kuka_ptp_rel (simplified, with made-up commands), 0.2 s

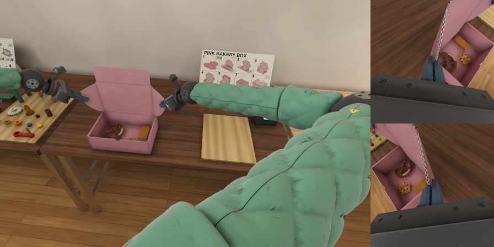R joints 88 53 -110 102 96 -20 -16, 845 -185 966, 42 63 -65, 84 -55 0, 2. L joints 88 52 -110 102 93 -20 -13, 845 177 964, 42 -63 -65, -83 -55 -1, 2. Torso joints 761. Base. Camera 128 -333 1528, 73 4 -68, 9 -100 3

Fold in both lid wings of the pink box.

R: PTP_REL {A1 1.07, A2 0.70, A3 -0.72, A4 3.44, A5 -20.41, A6 0.26, A7 23.23}
R: GRIP(0.1)
L: PTP_REL {A1 0.10, A2 0.76, A3 0.60, A4 3.13, A5 -17.15, A6 -0.56, A7 19.51}
L: GRIP(0.0)
SET_torso({t1 -10.2})
